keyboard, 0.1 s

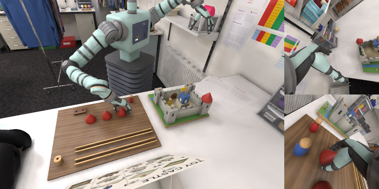R -92 590 538, 0 100 0, 100 0 -2, 52, tips 13 6 104, 18 70 105, 4 71 105. L 321 212 801, 0 100 0, -82 0 58, 81, tips 13 10 103, 18 -89 104, 3 -90 105. Base. Camera 1567, 2 65 76, 100 -4 0

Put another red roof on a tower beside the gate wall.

R> x2 thumb 0 1 0 index 0 -1 0 middle -1 1 0
